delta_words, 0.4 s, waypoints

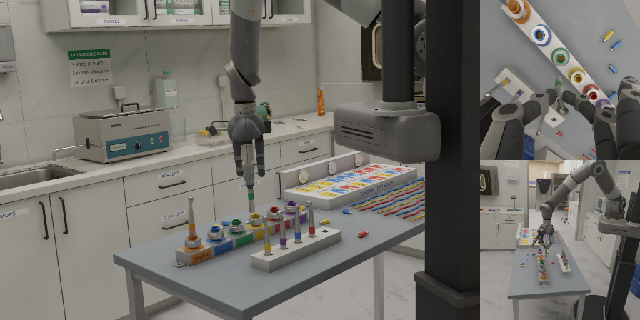R 6 335 1448, 1 100 0, 4 0 100, 6, tips 0 -17 175, 30 103 173, 0 12 177, -30 94 176. Base. Camera 1338, -1 19 98, 100 6 0

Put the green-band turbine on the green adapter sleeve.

R left 44 down 5 away 4 cw 8 tipleft 1 close 6t500515494i500505496m500476488r500501500 B500500500
